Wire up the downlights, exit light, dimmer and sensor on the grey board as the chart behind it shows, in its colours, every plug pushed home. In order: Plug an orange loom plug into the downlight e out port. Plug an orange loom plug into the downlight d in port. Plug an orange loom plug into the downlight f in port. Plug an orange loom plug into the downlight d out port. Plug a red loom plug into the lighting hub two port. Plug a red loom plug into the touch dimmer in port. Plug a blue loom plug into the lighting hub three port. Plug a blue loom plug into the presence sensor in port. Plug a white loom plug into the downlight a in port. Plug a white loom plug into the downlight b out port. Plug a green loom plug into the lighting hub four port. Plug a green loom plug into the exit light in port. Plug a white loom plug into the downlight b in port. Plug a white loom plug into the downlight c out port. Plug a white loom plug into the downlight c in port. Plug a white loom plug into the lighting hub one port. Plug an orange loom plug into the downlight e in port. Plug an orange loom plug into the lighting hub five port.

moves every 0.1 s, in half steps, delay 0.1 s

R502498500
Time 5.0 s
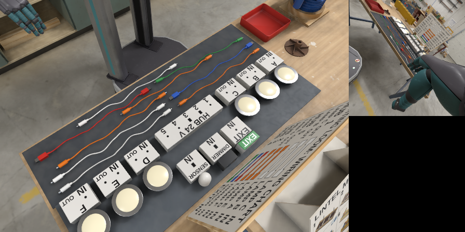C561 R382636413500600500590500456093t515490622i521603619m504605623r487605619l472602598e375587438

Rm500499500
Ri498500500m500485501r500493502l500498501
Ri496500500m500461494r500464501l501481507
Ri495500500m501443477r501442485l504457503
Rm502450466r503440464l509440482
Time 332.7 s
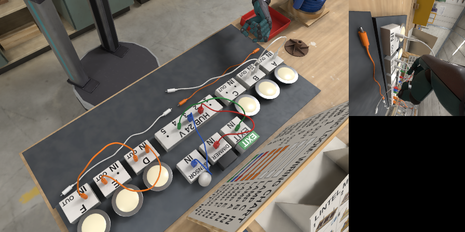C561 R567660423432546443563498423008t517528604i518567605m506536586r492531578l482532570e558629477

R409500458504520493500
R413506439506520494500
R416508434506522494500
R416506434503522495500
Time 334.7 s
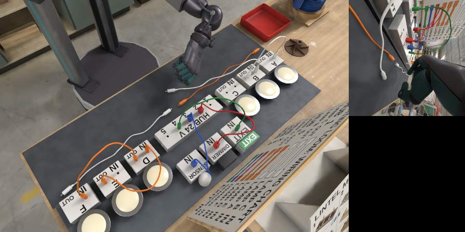C561 R500670384423561484520500402008t517528604i518567605m506536586r492531578l482532570e512630434

R489560495500502500500
R490560496
R492554497500502500500
R494542499
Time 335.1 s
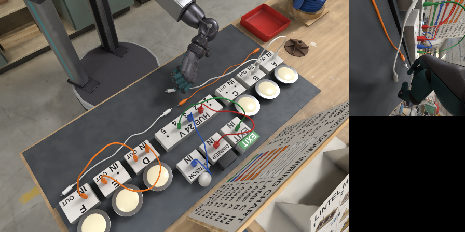C561 R498682383422561485519500402008t517528604i518567605m506536586r492531578l482532570e511640432

R495532497
R497520498
R498510499
hold
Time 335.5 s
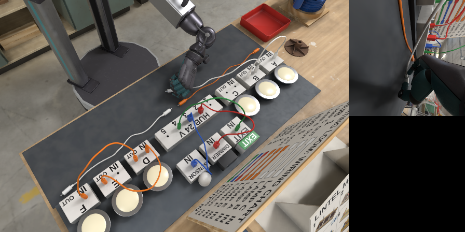C561 R497689383422561486518500402008t517528604i518567605m506536586r492531578l482532570e511646432

R501502498
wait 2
Rt500502500i500498500
Rt500505500i500495499
Ri501495499
Ri501495499
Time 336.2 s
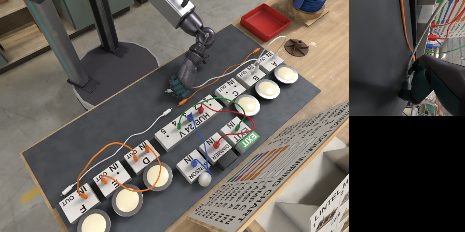C561 R497689383422561485518500402006t517530604i518566605m506536586r492531578l482532570e511646432

Ri501495499
Rt500501500
Rt500502500i500496499
Rt500503500i500496499
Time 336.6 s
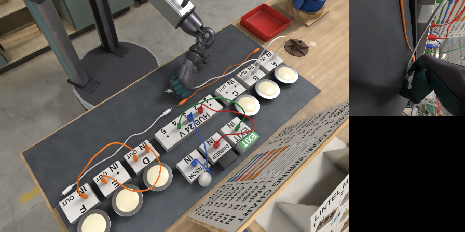C561 R497689383422561485518500402000t517534604i519561604m506536586r492531578l482532570e511646432

Rt501503500i501496499
Rt501504497i501494497m500499499r500500498l501500499
Rt502510493i503489493m500498496r500499496l501499497
Rt502516490i503485489l502499496
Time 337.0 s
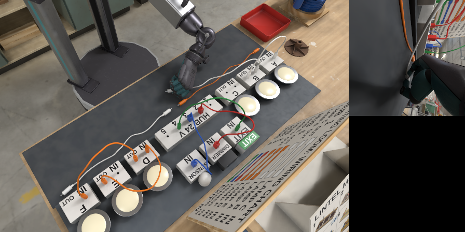C561 R497689383422561485518500402000t517535604i519559604m506536586r492531578l482532570e511646432

Ri502486491m500498496r500499496l502499496
R502504501500500500500t502517491i500485491m500498496r500499496l502500496
Rt503517490i502486492m500499496r500499496l501499496
Rm500499496r500499496l501499496
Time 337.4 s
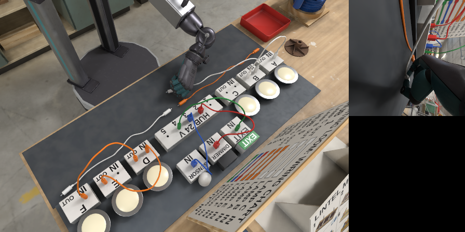C561 R497689383422561485518500402000t517536604i520558602m506534581r492530573l483531564e511646432

Rm500499496r500499496l500499496
Rt503515490i503487492m500499496r500499496
Rt503517488i503485490m500499496r500499496
Ri503485491m500499496r500500496l501501499
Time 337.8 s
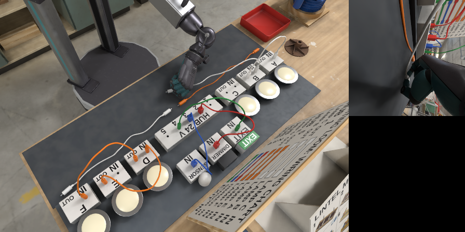C561 R497689383422561485518500402000t517537604i519558603m507532575r492529568l483530559e511646432

R501502498m500500496r500500496l501501499
hold
hold
Rm500500499r500500497l501500505
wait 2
Rl501500504
hold
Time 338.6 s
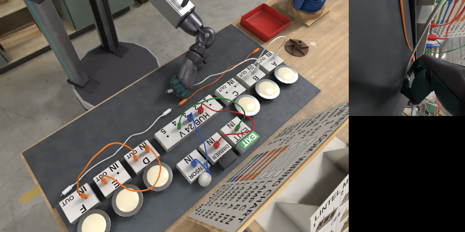C561 R497689383422561485518499402000t517537604i519558603m507532571r493528566l483530561e511646432

Rl502500504
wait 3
R501500498
R501494498
R500488500
R500482500501500498500
R501476498503498495500
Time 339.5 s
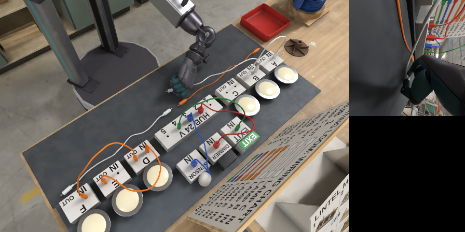C561 R497688383422561485518500402000t517537604i520558603m507532571r493529566l483529562e511645432

R501470498507496493500
R502458501512494488500
R505450503515492483500
R513450510520490479500
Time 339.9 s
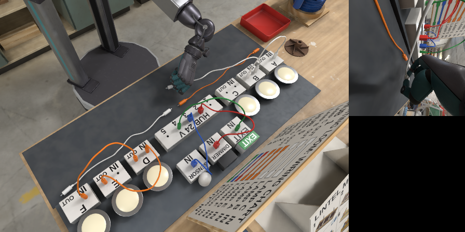C561 R497682383426566487521504402000t517537604i520558603m507532571r493529566l483529562e508636432

R522458518522488476500
R530470523522486476500
R535480527522486476500
R539484529523488474500
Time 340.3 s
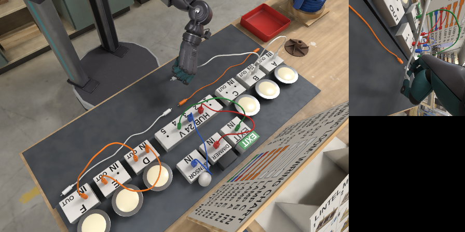C561 R502673387440579492531514406000t517537604i520558603m507532571r493529566l483529562e503621432

R539484531523488474500
R538486530523488474500
R537486528523488474500
R539486524524488473500
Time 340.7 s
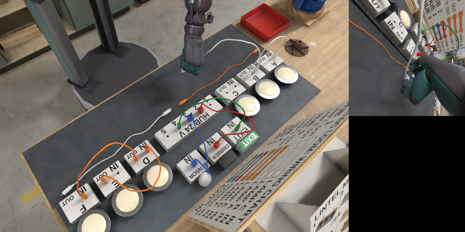C561 R511670394456590501543522413000t517537604i520558603m507532571r493529566l483529562e500613433

R539488517526488474500
R538490503525486475500
R539492486523486474500
R540494473523488474500
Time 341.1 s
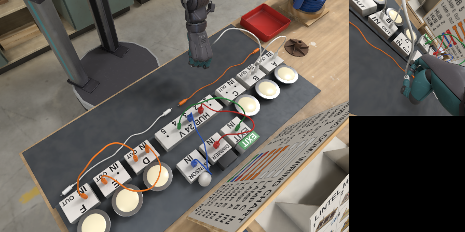C561 R520667399473595513556527422000t517537604i520558603m507532571r493529566l483529562e497608428

R539496463523488474500
R539498460523488474500
R539498460523488474500
R539498460524488473500
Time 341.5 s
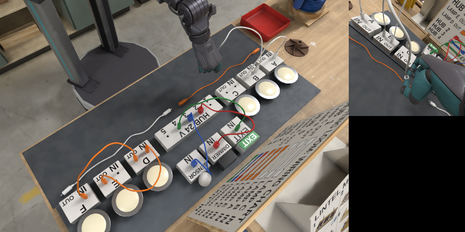C561 R528666394487596526567528431000t517537604i520558603m507532571r493529566l483529562e497608414

R539498460526488474500
R540498461525488475500
R540500461523488474500
R539506463523488474500
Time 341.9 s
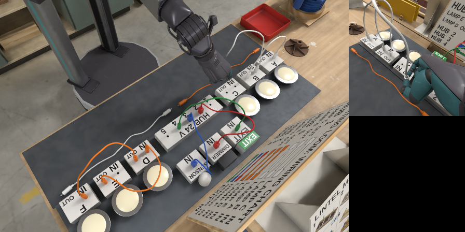C561 R538664385503590544579524444000t517537604i520558603m507532571r493529566l483529562e497611396

R537516464522488476500
R531528470517490480500
R524534477515494483500
R516534486509496489500
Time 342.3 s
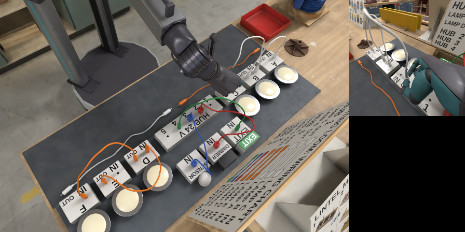C561 R546667378513581557588518455000t517537604i520558603m507532571r493529566l483529562e500619380

R510526492506498494500
R505516496
hold
hold
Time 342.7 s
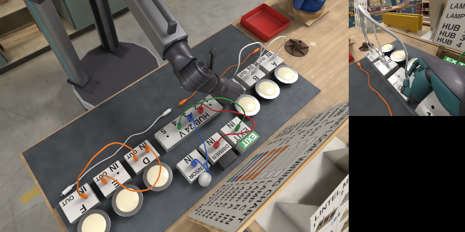C561 R548672376516577562589515458000t517537604i520558603m507532571r493529566l483529562e501627375

hold
R500504500498500499500
R498510499
R498510499498500499500
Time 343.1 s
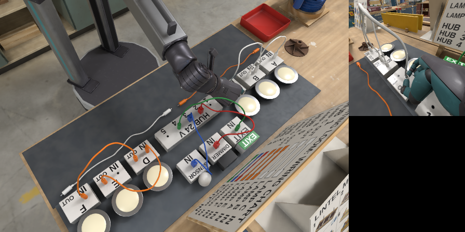C561 R548673376517577561589514457000t517537604i520558603m507532571r493529566l483529562e500627375

R501506498
R500506500
R500506500
R500506500
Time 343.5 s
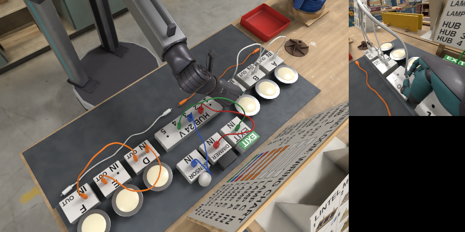C561 R548675376517578561589514457000t517537604i520558603m507532571r493529566l483529562e500629376

R501508498
R501508498
R502508501
hold
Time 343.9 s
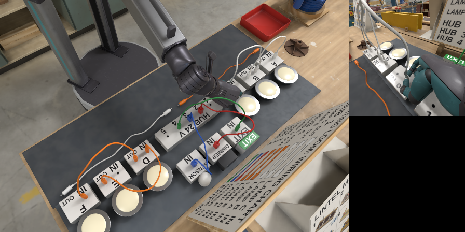C561 R548676376517578561589514457000t518537604i520558603m507532571r493529566l483529562e500630375

hold
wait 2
Rt501508495i501492495m500503512r499501508l499503508
R502508501t501510494m500503514r498502510l499503507
R502512501t502517489i503486490m500502507r499501504l500502502
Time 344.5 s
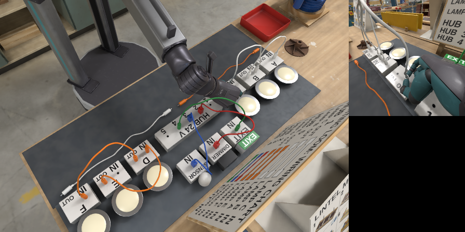C561 R548676376517578561589514457000t518537604i519558603m507532571r493529566l483529562e500630376

R502514501t502521486i504482487m500499496r500500497l502500496
R502514501i504483488m500499496l502500496
R502516501m500499496r500499496l502500496
R502516501m500499496r500499496l501500496
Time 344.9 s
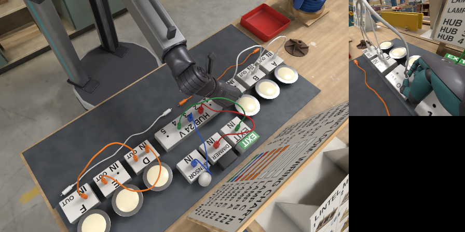C561 R548677376517578561589514457000t518536604i519557602m507534579r492530571l482531565e500631375

hold
R502514501m500499496r499499496l501500496
Rm500500496r499500496l501500496
R502516501
hold
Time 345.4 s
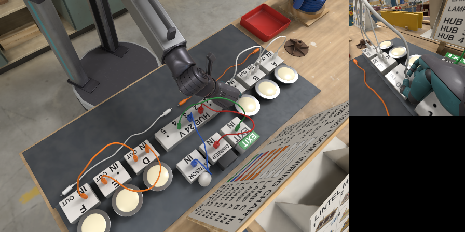C561 R548678376517578561589513457000t518536604i519557602m507532572r492528565l482531558e500632375

R502514501
R502512501
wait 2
R502502501t501513493i502489494m500500499
Rt500502499i500498499m500500499l501500500
R502502501t500499500i500501500m500500501l500500501
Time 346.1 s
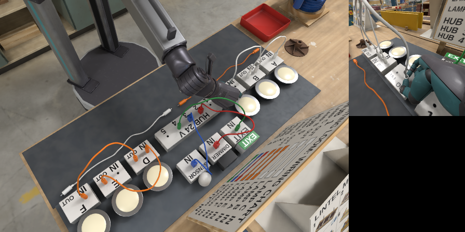C561 R548678376517578561589514457000t518536604i520557602m507533570r492529564l482531557e500632375

Rm500500501l500500501
Rt500499500l501500500
Rt500498500i499501500l501500500
Rt500495500i499504501
Rt499491500i498509502m500500505r500501506l500500502
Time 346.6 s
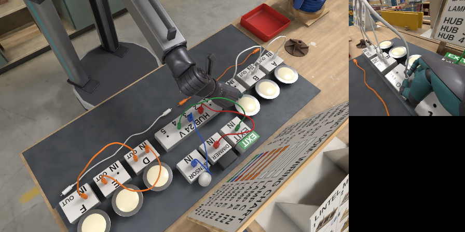C561 R548678376517578561589514457000t519534605i519560603m507533571r492528564l482531557e500632376

Ri498509502m500501506l500501509
Rt499497499i499505501m500500508l500500506
R499492494m499502509r500502508l500501509
R496474483t499497500i499504501m499502507
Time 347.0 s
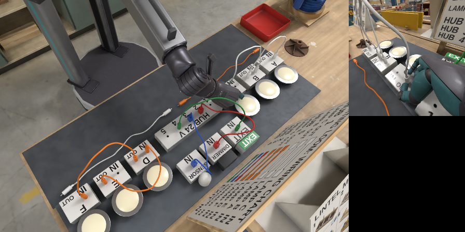C561 R548678376517578561589514457010t517526604i517569605m507533579r492530571l482531563e500632376

R486456484t499494501i499507500m500503505r499501506l500501506
R467442496t499491503i499509500m500501503
R451442522t498489505i498510505m500501503l500501502
R439460554t498489509i498511510
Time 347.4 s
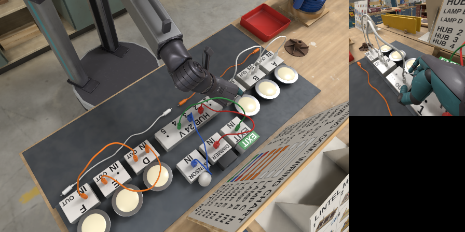C561 R543668375517578561589514457022t516519606i516577605m506535585r491531578l482532570e497624374

R433476574t499490512i499511514
R433482578t500493510i500505511
R426486562500504500500
R414492525496512500500i500501501
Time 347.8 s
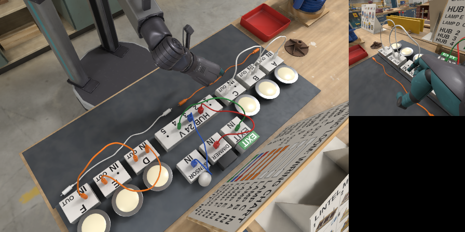C561 R529662390518578560589513456041t515507619i515588621m506536587r491531578l482532570e484618389

R409500484494518499500t500499501i500502500
R413506451491524499500
R418510435489526498500
R421512430489528498500
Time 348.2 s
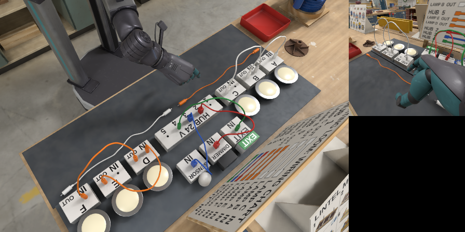C561 R510662385528581552581509443042t515506620i515590621m506536587r491531578l482532570e464617395

R422516428489528498500
R425522430488526500500
R431530436490522501500
R445540447493516500500
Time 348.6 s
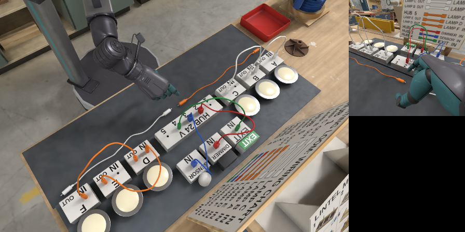C561 R494666370538584539569503427043t515505620i515590621m506536587r491531578l482532570e448620392

R461542460496510500500
R476538474497506501500
R488524485
R494514494
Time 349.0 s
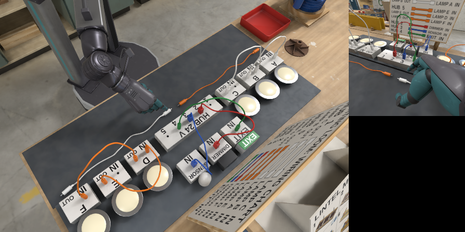C561 R486673363541584535564501423043t515505620i515590621m506536587r491531578l482532570e441627388

hold
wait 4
R503500499
hold
hold
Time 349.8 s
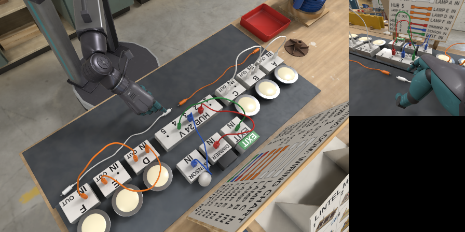C561 R485675362541585534564501423043t515505620i515590621m506536587r491531578l482532570e440628388

R510512504
R515522507
R516526508498500499500
R516528508
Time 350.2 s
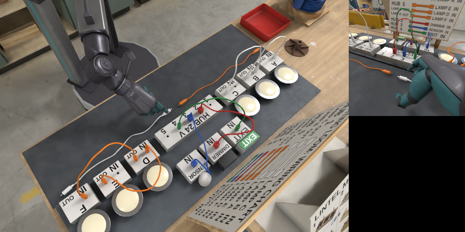C561 R487678363541585534564500423043t515505620i515590621m506536587r491531578l482532570e441630388

R515530507
R510530504
R500526507
R492522514
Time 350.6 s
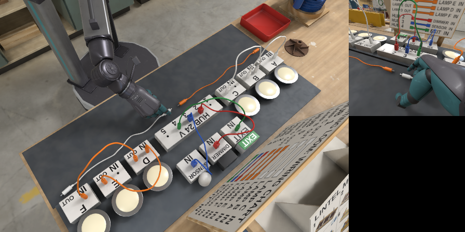C561 R489684364541585534564500423043t515505620i515590621m506536587r491531578l482532570e443635389

R485514521
R484504523
R487492518
R491484511
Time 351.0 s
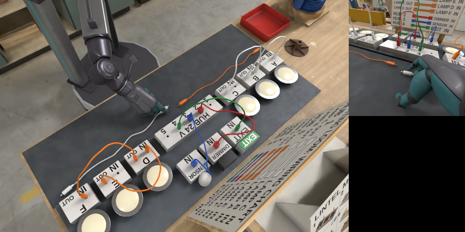C561 R486686368541585533563500423043t515505620i515590621m506536587r491531578l482532570e441638393

R498478503
R503476499
R504484498
hold
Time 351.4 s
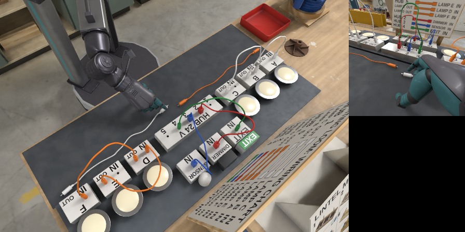C561 R485682369541585533564500423043t515505620i515590621m506536587r491531578l482532570e440634395

hold
hold
R504502486500496500500t500503496i500496495
R508502472500490500500t500506490i500493490
R510500461502486501500t500509487i501491485
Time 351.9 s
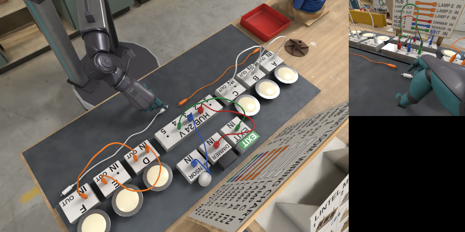C561 R485682368541585534564500424041t515506620i515589620m506536587r491531578l482532570e440634393

R509500459502486501500t501510489i502490488
R508500465500488500500t501510493i502490494
R508500476500490500500t501510496i501490498
R505500489t501510498i500495500
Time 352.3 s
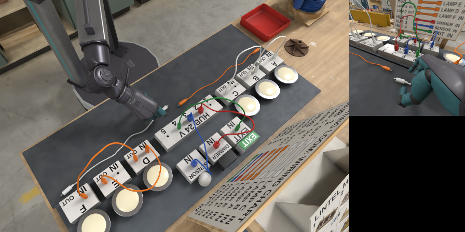C561 R487682361537585538571500430024t516517607i516578606m506536587r491531578l482532570e441634381

R503502495t501504499i501495499
Rt501502500i501496500
hold
R502500501t500502500i500498500
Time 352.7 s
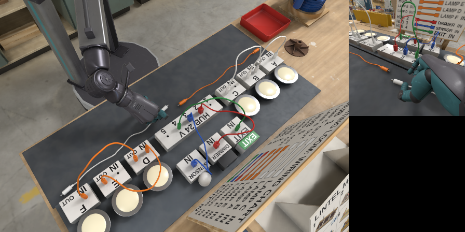C561 R487682359536585539573500432011t518527604i518569605m506536587r491531578l482532570e442634379

Rt500500499i500498499m500500499r500500499
R502502501t500499500i500499500m500501500
R506510506t500499500i500499500
R512520512t500504499i501496498m500499498r500500498l501500499
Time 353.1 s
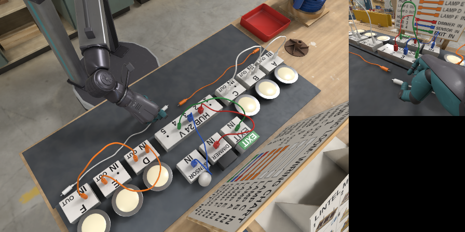C561 R487682359536585539573500432009t518527604i518567605m506536587r491531578l482532570e442634379

R516526517500498500500t500502500i500501500m500499500r500500499l501500501
R517530518m500500501
R513528513i499502501
R509524505
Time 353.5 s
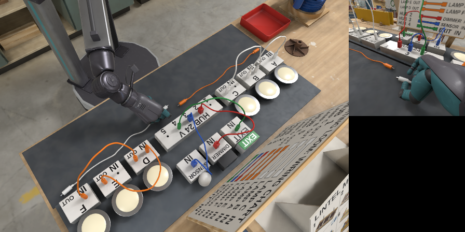C561 R490688362536584540574500433007t518529604i518567605m506536587r491531578l482532570e444639381

R504516500
R502508501
R500504500
hold
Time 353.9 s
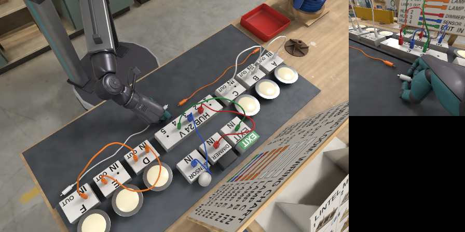C561 R491691363536585540574500433008t518529604i518567605m506536587r491531578l482532570e445642382

hold
R502502501t500502500i500499500
Rt500505500i501496500
hold
Ri501496500
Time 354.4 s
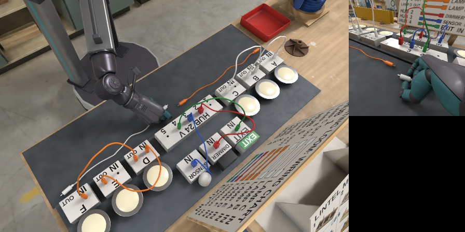C561 R491691363536585539574500433005t518531604i518565605m506536587r491531578l482532570e445642382

Ri500495499
Rt500501500i500495499
Rt499502500i500495499
Rt500501499i501497499m500500499
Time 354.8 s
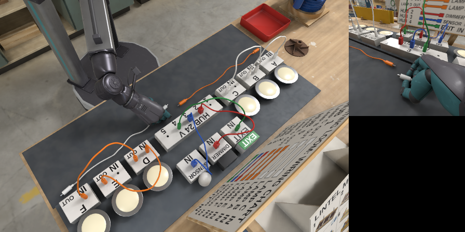C561 R491691363536585540574500433000t518534604i519560604m506536587r491531578l482532570e445642382

Rt501509495i502491494m500499496r500499496l501500498
Rt502516491i504485489m500498496l501499496
Ri503485490m500498496r500499496l502499496
Rt501511494i502490494m500498496r500499496l502500496
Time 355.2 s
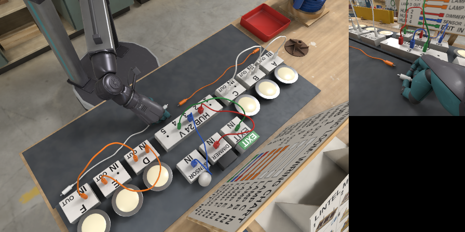C561 R491691363536585540574500433000t518535604i519557603m506535584r491531576l482532568e445642382

Rt500508496i501494497m500498496r500499496l502500496
Rm500499496r500499496l501499496
Ri500493496m500499496r500499496l501499496
Ri502492495m500499496r500499496l500499496
